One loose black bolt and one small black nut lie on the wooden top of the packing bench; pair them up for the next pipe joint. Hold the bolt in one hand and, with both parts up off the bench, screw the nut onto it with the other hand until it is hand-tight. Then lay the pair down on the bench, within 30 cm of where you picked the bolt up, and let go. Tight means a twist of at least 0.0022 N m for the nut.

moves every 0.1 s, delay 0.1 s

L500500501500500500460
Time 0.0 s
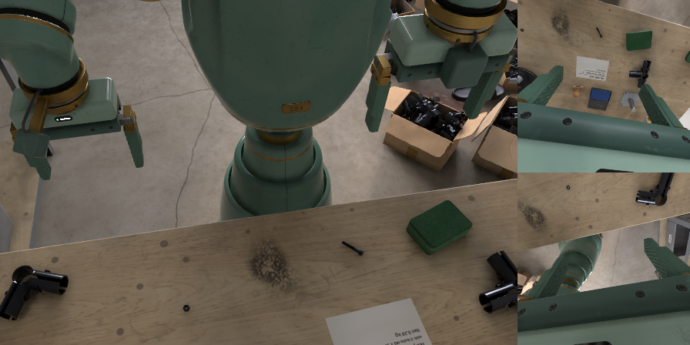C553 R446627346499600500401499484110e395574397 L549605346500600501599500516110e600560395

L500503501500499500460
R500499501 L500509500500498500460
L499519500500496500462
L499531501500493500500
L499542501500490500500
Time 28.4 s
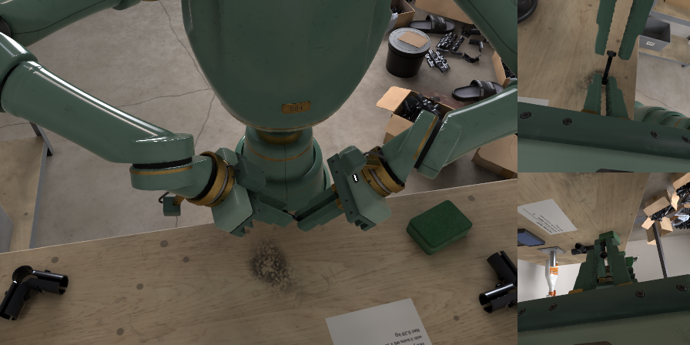C553 R510652344569572512479504598019e412593372 L516659345426566487483501599008e616629394

hold
hold
R500499501
hold
hold
R500499501483482498500
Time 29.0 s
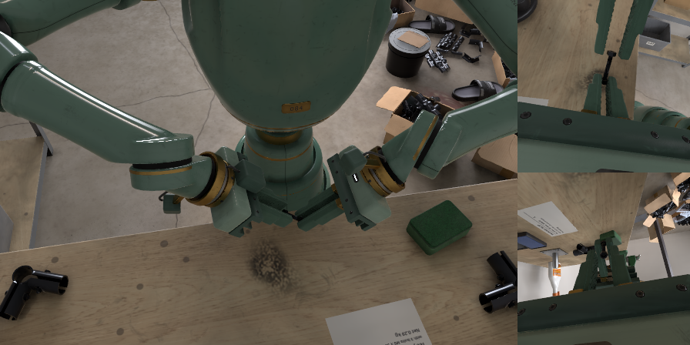C553 R510652344569572512480503598019e412593372 L516659345426566487483500599008e616629394

R500499501466465495500
R500500500460459493500
R500500500459458493500
R500500500460458493500
R500499501460458493500e498514501
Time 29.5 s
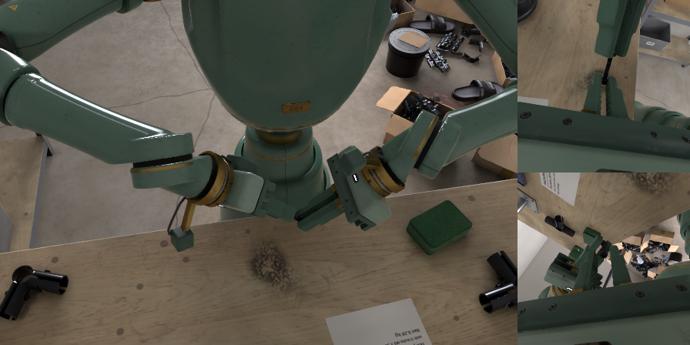C553 R510652344568572512432557545019e410601372 L516659345426566487483500599008e616629394

R500499501460458493500
R500499501459458493500
R500500500459459493500
R500500500459458493500
R500500501460458493500
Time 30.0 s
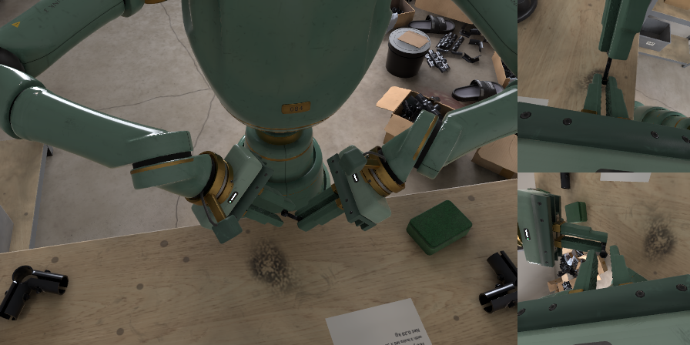C553 R510652344569572512447560441019e410610373 L516659345426566487483500599008e616629393

R501500501460458493500e501511501
R501499501460459493500
R500499500460459493500
R500500501459458493500
R500500500459459493500
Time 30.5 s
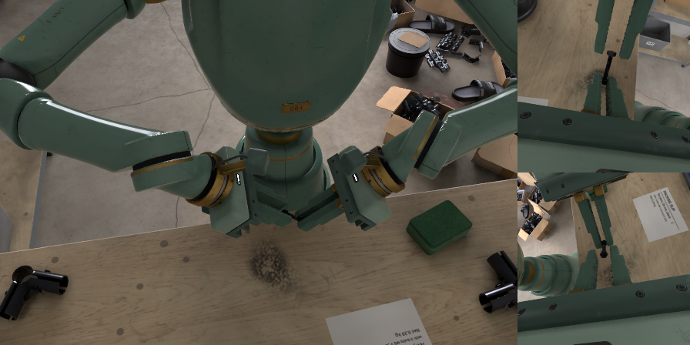C553 R510652344569572513522496403019e410617373 L516659345426566487483500599008e616629394

R500500500459459493500
R500500501459459494500
R500500501460459494500
R501499501460458493500e503510501
R500499500459458493500
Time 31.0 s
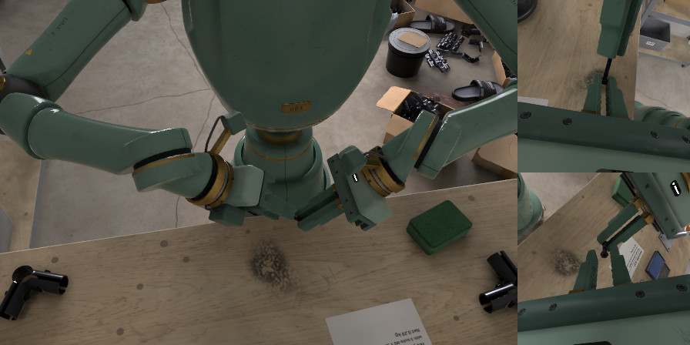C553 R510652344568572512572436474019e412625374 L516659345426566487483500599008e616629394

R500500500459459493500
R500500501460458493500
R500499501463461493481
R500499500477476496500
R500500500492492499500
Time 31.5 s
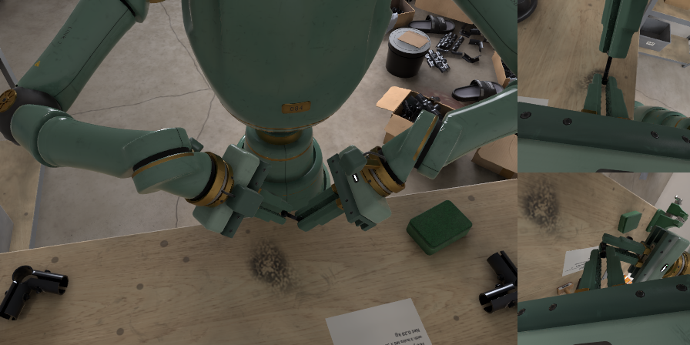C553 R510652344568572513549442565010e414632375 L516659345426566487483500599008e616629394

hold
R500500501503503500500
R501500501517518503500
R501500501532534506500
R501499501539540507500
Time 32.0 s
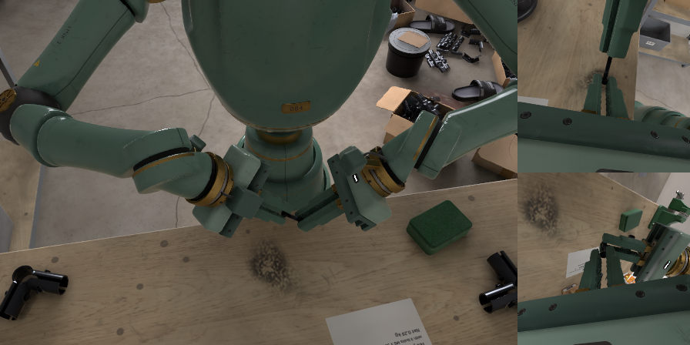C553 R510652344568572512557437552009e414631375 L516659345426566487483500599008e616629394

R500499501540541507500
R500500500540542507500
R500500500540542507500
R500500501540542507500
R500500501541542507500e496484498
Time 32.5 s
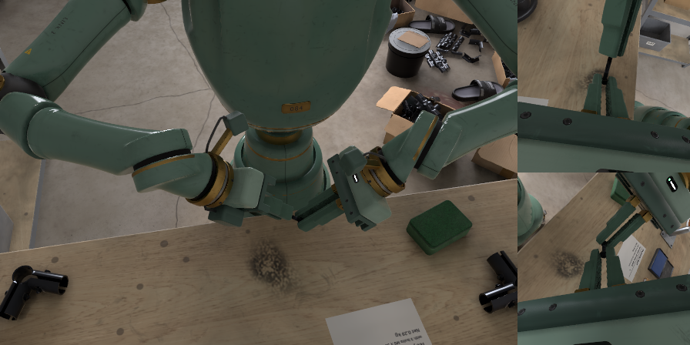C553 R510652344568572512566446448009e412624374 L516659345426566487483500599008e616629394

R500500501541542507500
R500499500540541507500
R500500500540541507500
R501500501540542507500
R500500501541542507500
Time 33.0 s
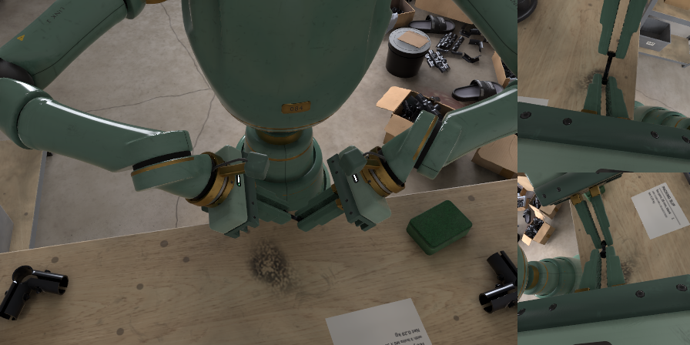C553 R510652344569572512501516401009e410617373 L516659345426566487483500599008e616629394

R500499501541541507500
R500500501540541507500e500484498
R501500501541542507500
R501500501541542507500
R500500501540541507500
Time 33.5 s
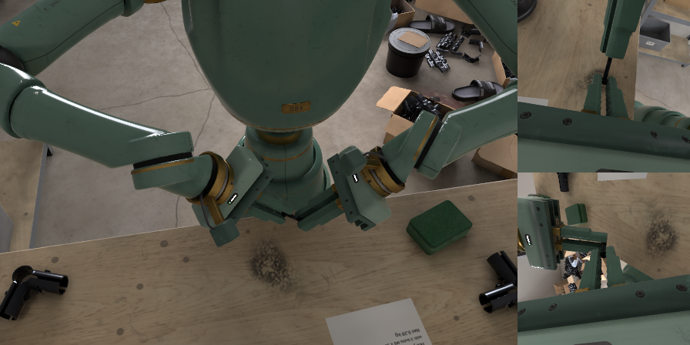C553 R510652344568572512435568466009e410609373 L516659345426566487484500599008e616629394

R500500501540541507500
R500500501541542507500e503482498
R501500501541542507500
R501500501540542507500
R501500501540542507500
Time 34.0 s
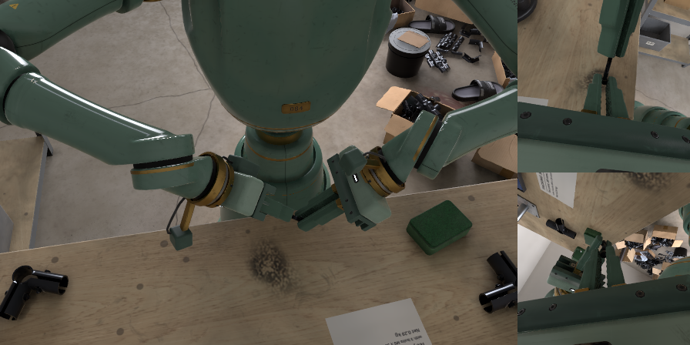C553 R510652344568572512437549560009e411600372 L516659345426566487483500599008e616629394

R500500501538539506510
R500500501523524504500
hold
R500499500501501500500
hold
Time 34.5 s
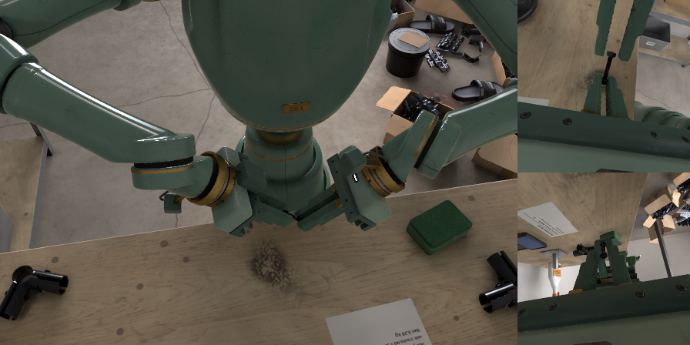C553 R510652344568572512480503598019e412594372 L516659345426566487483501599008e616629393

hold
hold
R500500501483482497500e499505500
R500500501465464494500
R500499500460459493500
R500499500460458493500
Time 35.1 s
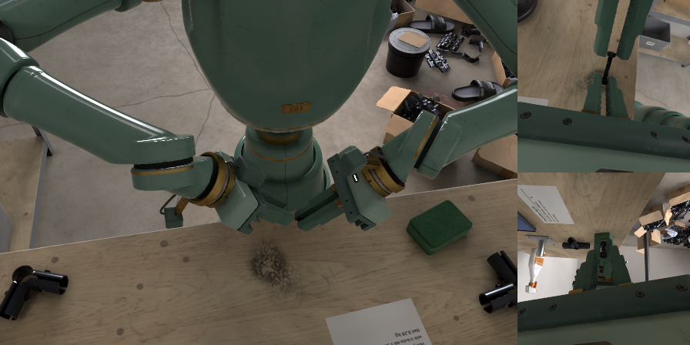C553 R510652344568572512462520590019e411597372 L516659345426566487483500599008e616629393

R500500501460459493500
R500500501459458493500
R500499500459458493500e499512501
R500499500459459493500
R500500501459458493500
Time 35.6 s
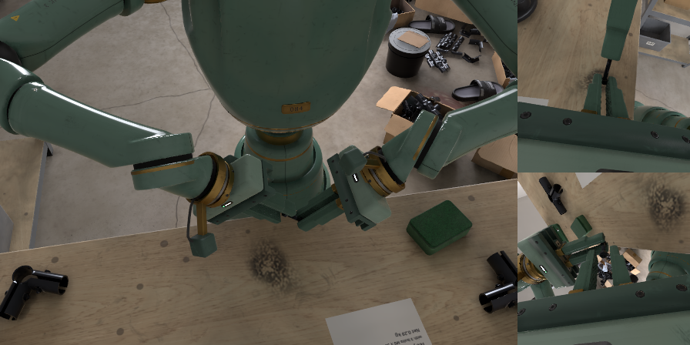C553 R510652344568572512427569503019e410606372 L516659345426566487483500599008e616629393

R500500501460458494500
R501500500460459493500
R501500500459459493500
R500499501459458493500
R500499501460458493500e501510501
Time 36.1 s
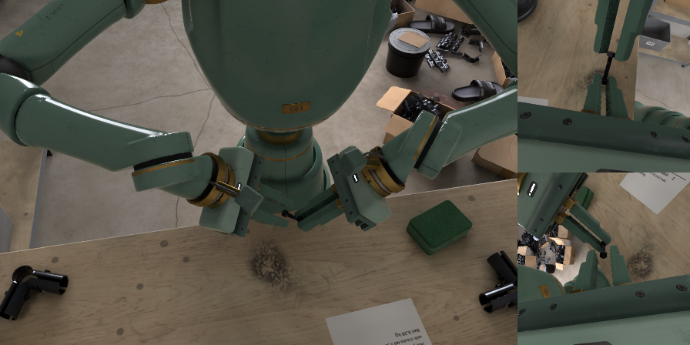C553 R511652344569572512482533407019e410615373 L516659345426566487483500599008e616629393

R500500501460458493500
R500500501459459494500
R500500500460459493500
R500500500460459493500
R500500501459459493500
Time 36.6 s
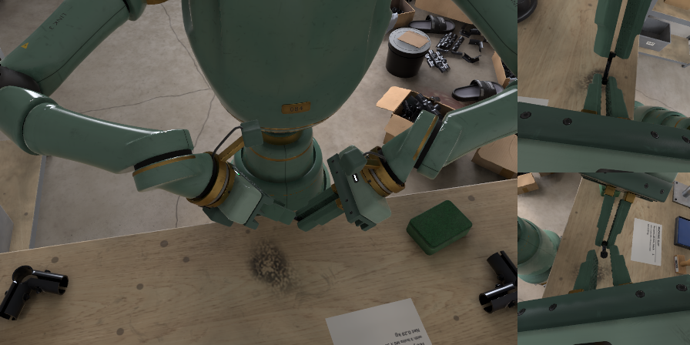C553 R510652344568572513556460427019e411622374 L516659345426566487483500599008e616629393

R500499501459458493500
R500499500460458493500
R500500500459458493500e504511501
R501500501459459493500
R500500501462461494481
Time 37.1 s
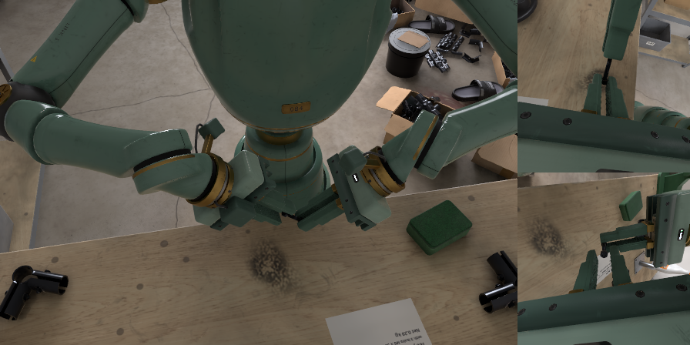C553 R510652344568572513567431529019e414629375 L516659345426566487483500599008e616629393

R500499501477476496500
R500500500492492498500
hold
R500500501503503501500
R500499501517518503500
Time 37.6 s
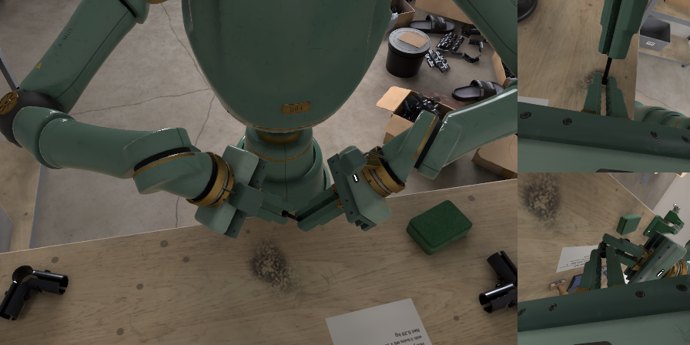C553 R510652344568572512543446573009e415633375 L516659345426566487483500599008e617629393

R500499501533533505500
R500499501539540507500
R500500500540542507500
R501500501540542507500
R500499501541541507500
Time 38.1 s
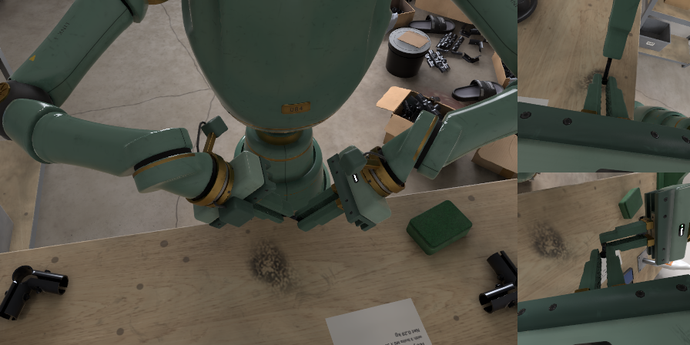C553 R510652344568572512571431511009e413627375 L516659345426566487483500599008e617629393

R500499501541542507500
R500500500540542507500
R500500501540541507500e497484498
R500500501541541507500
R500499501541541507500
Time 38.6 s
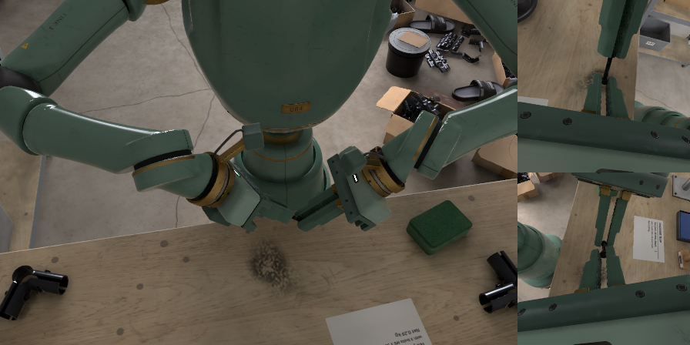C553 R511652344569572512546470416009e411620374 L516659345426566487483500599008e617629393

R500500500540541507500
R501500500541542507500
R500500501541542507500
R500499501540541507500
R500499501540541507500e499483499
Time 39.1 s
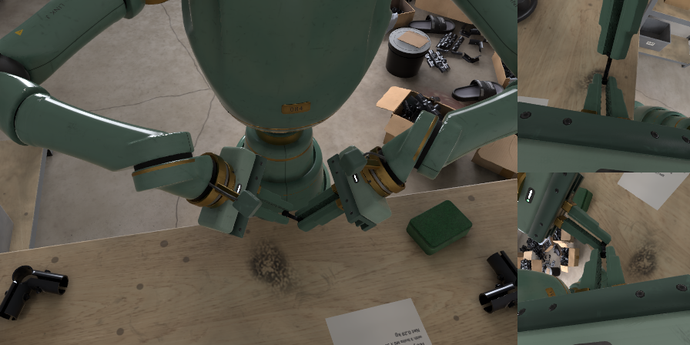C553 R511652344569572512462550422009e410613373 L516659345426566487483500599008e616629393

R500500501541542507500
R500500501541542507500
R500500501540541507500
R501499501540541507500
R501499501541542507500e502481499
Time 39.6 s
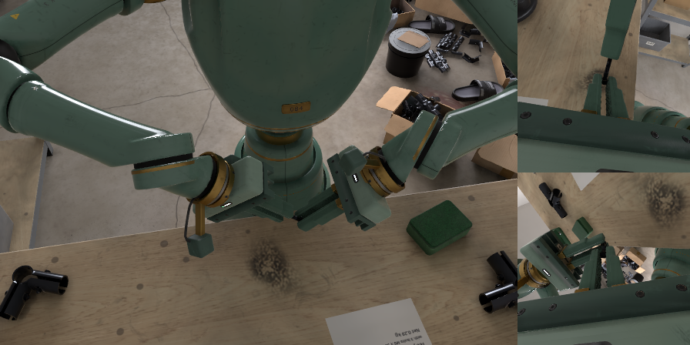C553 R511652344568572512427566520009e410604372 L516659345426566487483500599008e616629393

R501500501541542507500
R500500501540541507500
R500500500537538506510
R500500500523524504500
hold
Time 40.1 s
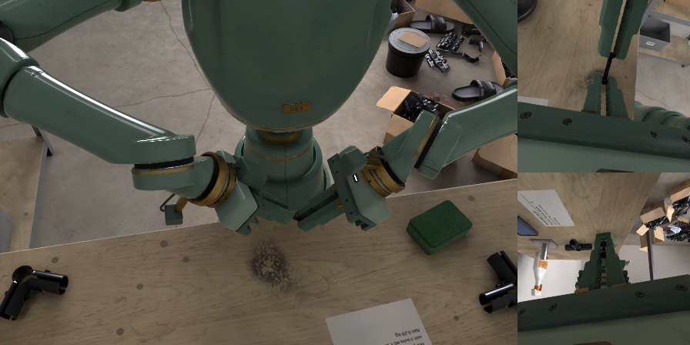C553 R511652344568572512472510596017e412595372 L516659345426566487483500599008e616629394

R500499501501501500500
hold
hold
R500500501482482497500
R500500501465465494500e498513500
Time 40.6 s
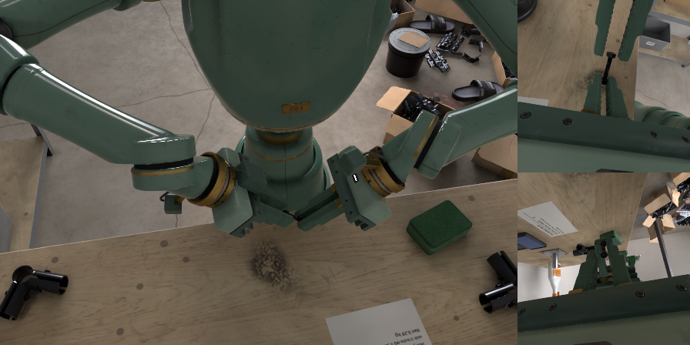C553 R511652344568572512476506597019e412594372 L516659345426566487483500599008e616629393

R500499500460459493500
R500499500459458493500
R500500500460458494500
R500500501460458494500
R500499501459458493500
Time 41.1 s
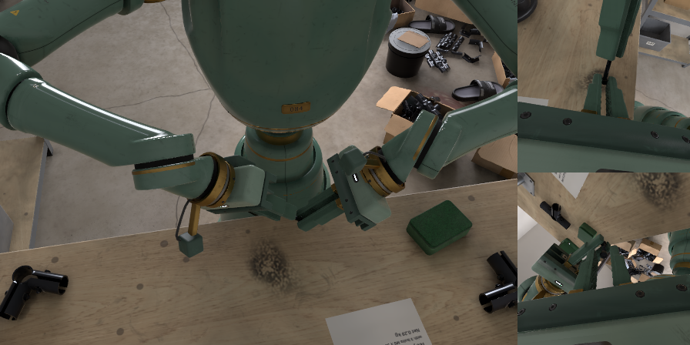C553 R511652344568572512427564524019e410603372 L516659345426566487483500599008e616629393

R500499501459459493500
R500500501460459493500e500512501
R500500500460458493500
R500500500459458493500
R500500501459458493500
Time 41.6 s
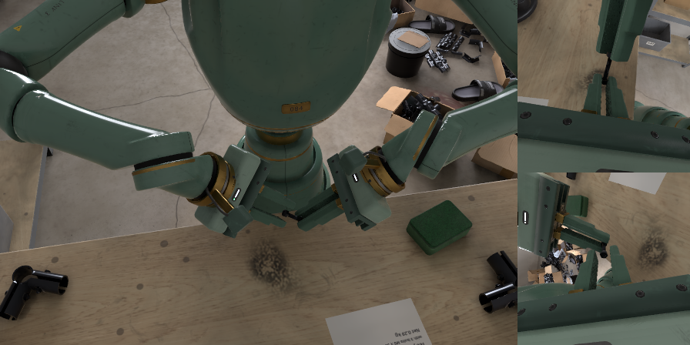C553 R511652344569572512460551424019e410611373 L516659345426566487483500599008e616629393

R500499501460459494500
R500499500460459494500
R501500501459458493500
R500500501459458493500e502511501
R500500500460459493500
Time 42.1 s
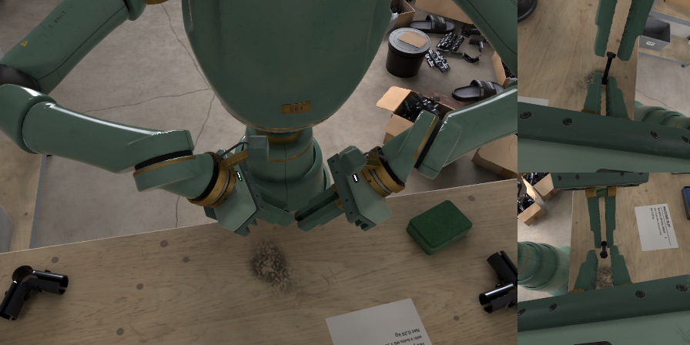C553 R511652344568572512537481409019e411620374 L516659345426566487483500599008e616629393

R500499500459458493500
R500500501459458493500
R500500501460458493500
R500500501459458493500
R500500500459459493500
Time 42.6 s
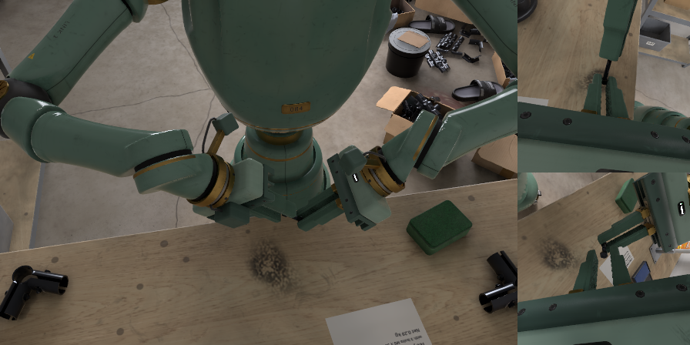C553 R511652344568572513573433485019e413627374 L516659345426566487483500599008e617629393

R500500501459459493500e504510502
R500499501462462494481
R500499500477476496500
R500500500492491499500
hold
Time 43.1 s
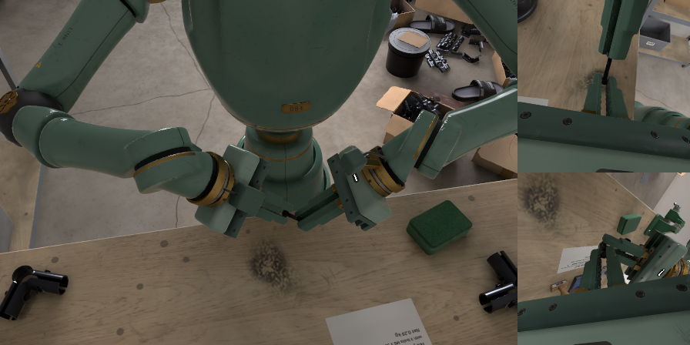C553 R511652344568572512544446572009e415632375 L516659345426566487483500599008e616629393

R500500501503504500500
R500499501518518503500
R500499501533533506500
R501499500539541507500
R501500500540542507500
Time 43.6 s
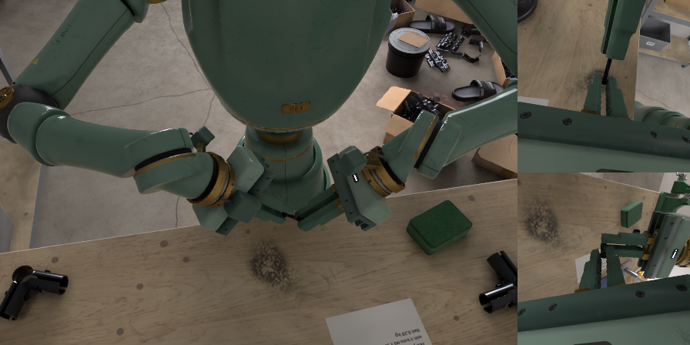C553 R511652344568572513566432533009e414630375 L516659345426566487483500599008e617629394

R500500501540541506500
R500500501540542507500
R500500500540542507500
R500500500541542507500
R500500501541542507500
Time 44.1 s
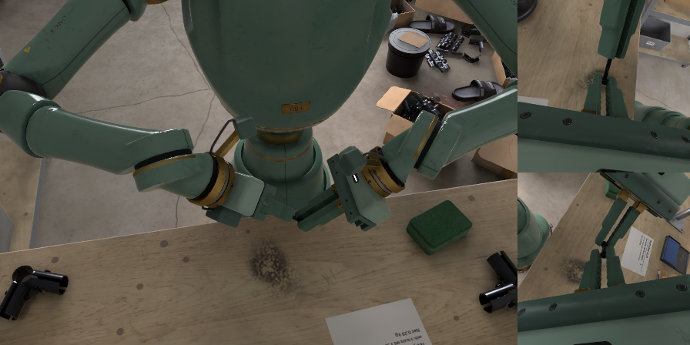C553 R511652344569572512557457430009e412623374 L516659345426566487483500599008e616629393

R500500501541541507500
R500500501540541507500e498484498
R500500500540541507500
R500500501541541507500
R500500501541542507500
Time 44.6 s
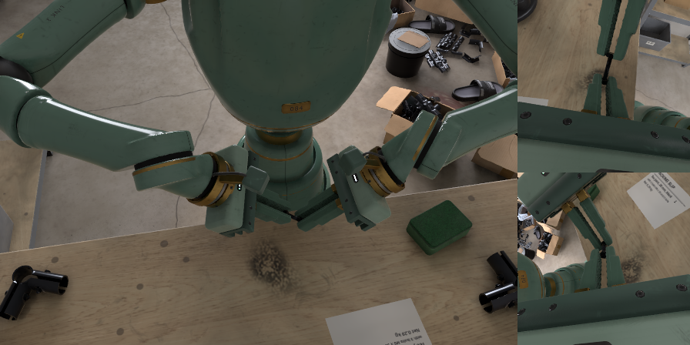C553 R511652344569572512485530406009e410615373 L516659345426566487483500599008e616629393

R501500501540542507500
R501500501540541507500
R500499501541541506500e501483498
R500500501541541506500
R500500501541542507500
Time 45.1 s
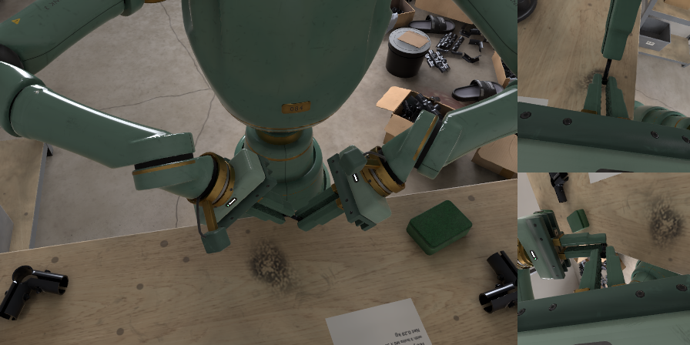C553 R511652344569572512432569476009e410608372 L516659345426566487484500599008e616629394

R501500501540541507500
R501499501540541507500
R501499501541542507500
R501500501540541507500
R501500501537539506510e504482499
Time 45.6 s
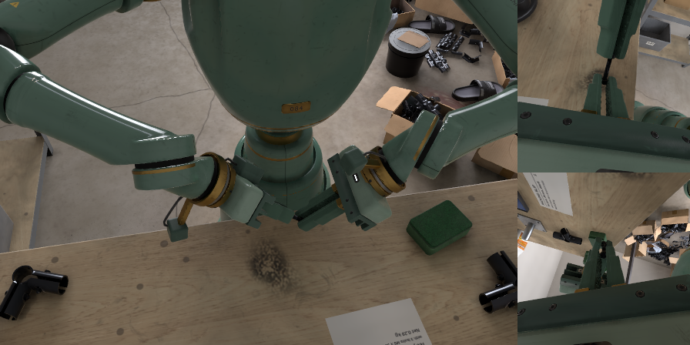C553 R511652344568572512453530583009e411599372 L516659345426566487483500599008e617629394

R500500501523525504500
R500499501508508501500
hold
hold
hold
R500500501482482497500
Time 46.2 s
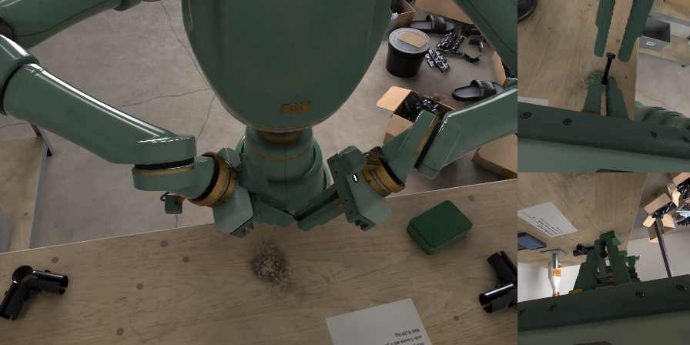C553 R511652344568572512480503598019e412594372 L516659345426566487483501599008e616629393

R500500501465465494500
R500499500460459493500
R500499500460458493500e497515501
R500500500459458494500
R500500500459459494500
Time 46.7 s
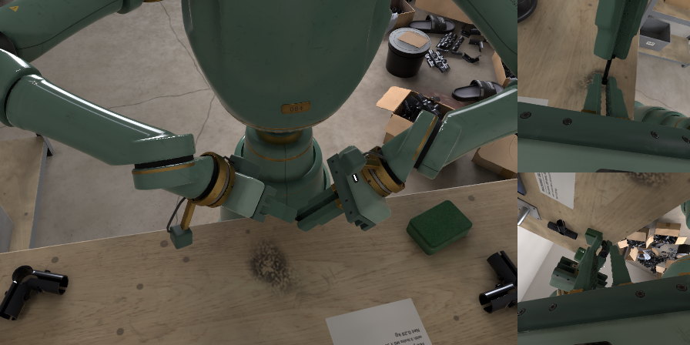C553 R511652344569572512435553555019e411602372 L516659345426566487483500599008e616629393

R500499501460458493500
R500499501460458493500
R500500500460459493500
R500500501460459493500e501512501
R500500501459458493500
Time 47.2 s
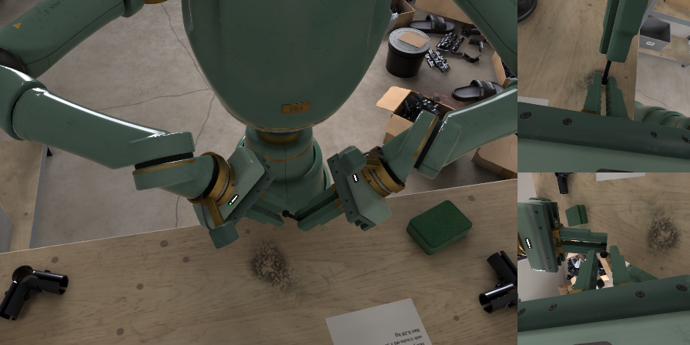C553 R511652344569572512442564450019e410611373 L516659345426566487483500599008e616629393

R501499501459458494500
R500500500460459494500
R500500500460458493500
R500500501459458493500
R500499501459459493500
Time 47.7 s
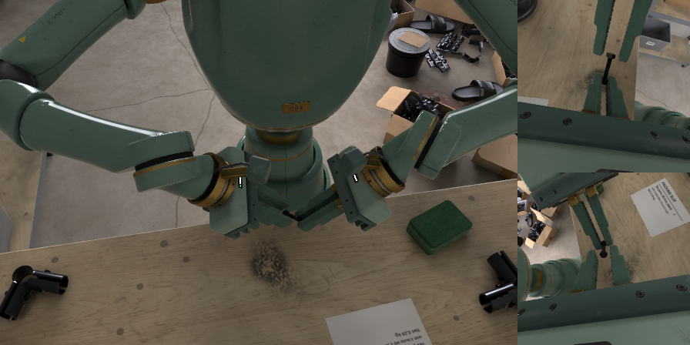C553 R511652344568572513514504401019e411618373 L516659345426566487483500599008e616629394

R500500501460459493500e502510501
R500500501460459493500
R500500500459458493500
R500499500459458494500
R500500500459459493500
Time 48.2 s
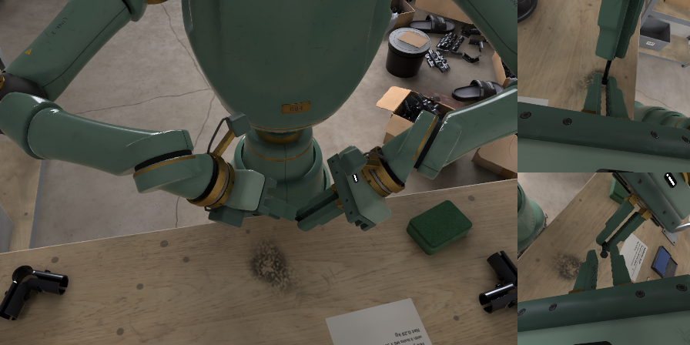C553 R511652344569572513570439463019e412625374 L516659345426566487483500599008e616629393

R500500501460459493500
R500500501459458493500
R501500501462461494481
R501500501477476496500
R500499500492492499500
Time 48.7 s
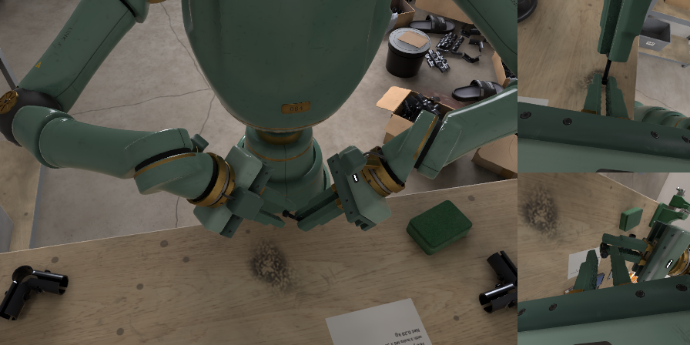C553 R511652344568572512554439558019e415633375 L516659345426566487483500599008e616629393

hold
R500499501503503500500
R500499501517518503500
R500499501533534506500
R500500500539540506500
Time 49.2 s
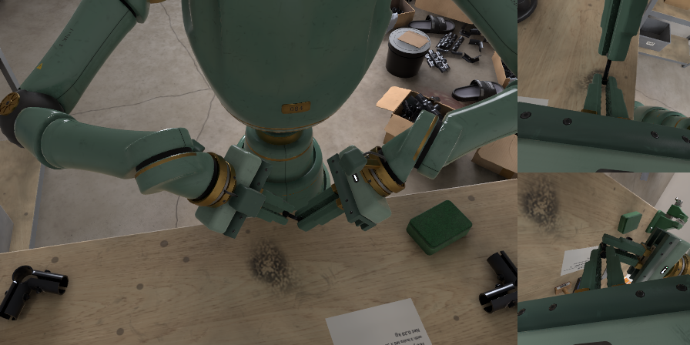C553 R511652344568572512553440560009e415632375 L516659345426566487483500599008e617629394

R500500500540541506500
R500499500540542507500
R500499501541542508500e495482497
R500499501540541507500
R500499501540541507500
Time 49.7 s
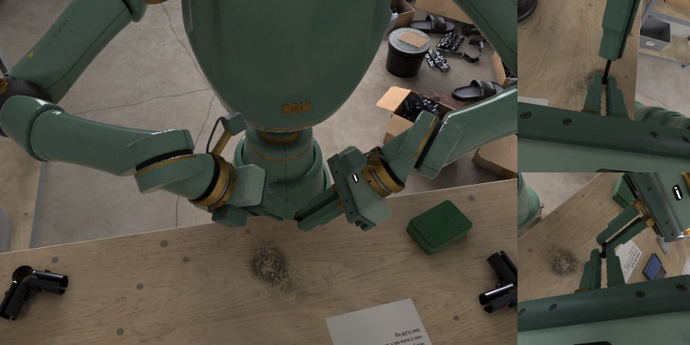C553 R511652344568572512569442457009e412624374 L516659345426566487483500599008e617629394

R500500500540541507500
R500500500541542507500
R500499501541542507500
R500499501540542507500
R500499501540541507500
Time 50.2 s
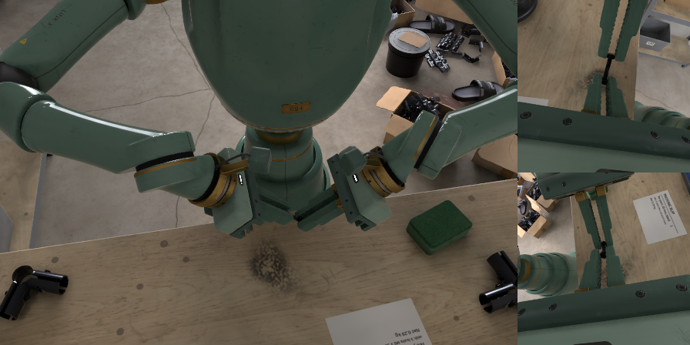C553 R511652344568572512517501401009e411617373 L516659345426566487483500599008e616629393

R500500501540541506500e499484498
R500500501541542506500
R500499501541542507500
R500499501540541507500
R500499501540541507500
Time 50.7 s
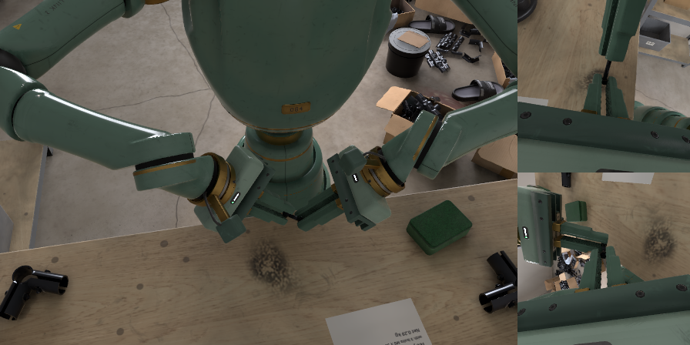C553 R511652344569572512444563446009e410609372 L516659345426566487484500599008e617629393

R500500501541541507500
R500500500540542507500
R500499500540542507500e502482499
R500499501540542506500
R500499501540542506500
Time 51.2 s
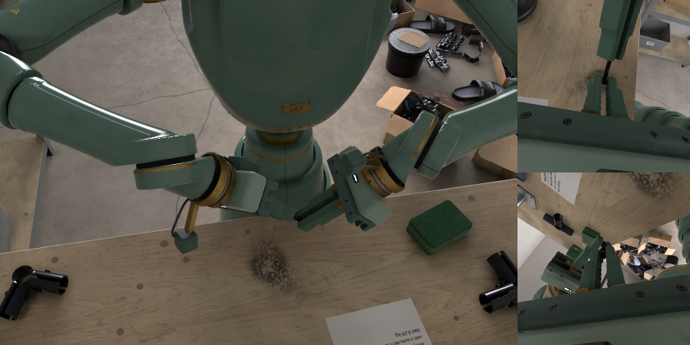C553 R511652344568572512437549560009e411601372 L516659345426566487483500599008e616629393

R500499501537538506510
R500499500523524504500
R500500500508508501500
hold
hold
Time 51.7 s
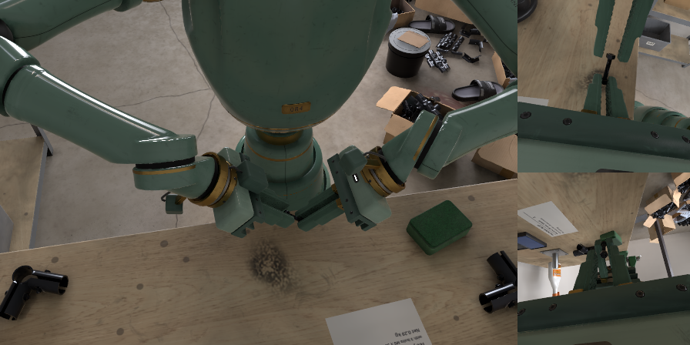C553 R511652344569572512480503598019e412595372 L516659345426566487483500599008e616629393

hold
R501499501483482497500e499505500
R500499501465465495500
R499500501460459494500
R500500501460458493500
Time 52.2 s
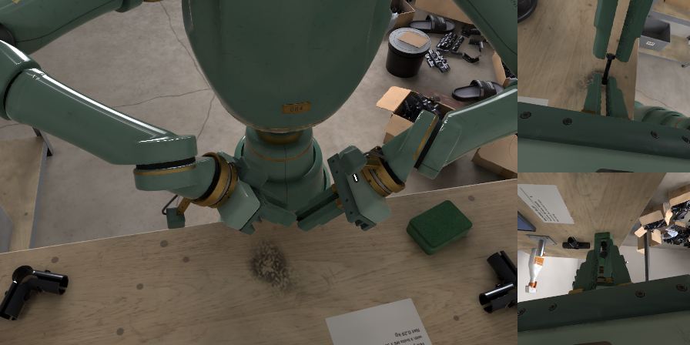C553 R511652344568572512456528585019e411598372 L516659345426566487483500599008e616629393

R500500500460458493500
R500499500460458493500e499514501
R500499501459458493500
R500500501459458493500
R500500500460459493500
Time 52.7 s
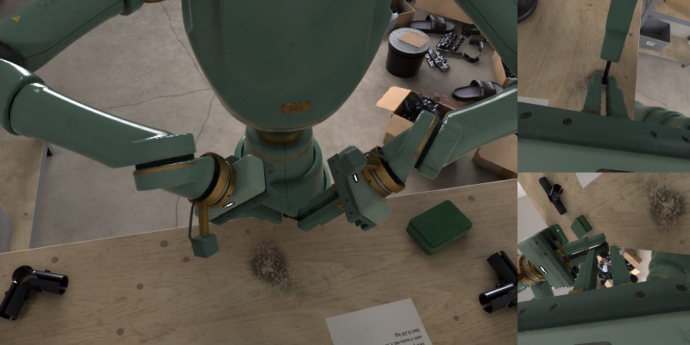C553 R511652344568572512429569491019e410607372 L516659345426566487483501599008e616629394

R501500500460459493500
R500500501459458493500e500510501
R500499501459458493500
R500499501460459493500
R500500501459459494500
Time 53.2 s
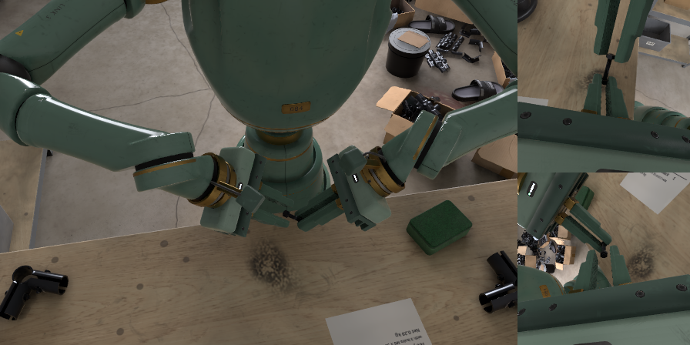C553 R511652344569572512474540412019e410615373 L516659345426566487483500599008e616629393

R500500500459458494500
R501500500460458493500
R500500500459458493500
R500500501459458493500
R500499501460459493500
